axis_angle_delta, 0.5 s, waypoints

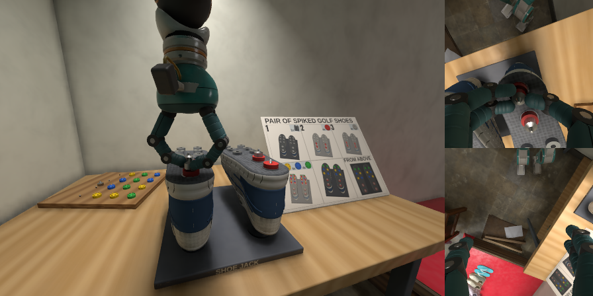R 412 -152 347, 0 0 -100, 1 100 0, 126, tips 0 -75 146, 12 74 147, -12 74 147. L 294 267 181, 0 0 -100, -62 78 0, 10, tips 0 16 129, 12 -11 131, -12 -12 130. Base. Head 46 11. Camera 171 67 258, 68 70 -19, 72 -70 0

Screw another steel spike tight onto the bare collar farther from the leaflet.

right position: 0.0 0.0 -0.1; rotation: -0.33 -0.26 0.91 0.2
left position: 0.1 0.0 0.1; rotation: 0.00 0.00 -1.00 66.9; gripper: 0.0; thumb: 0.0 -0.6 -0.3; index: 0.0 0.5 -0.3; middle: 0.0 0.5 -0.2
base: 0.0 0.0 0.0
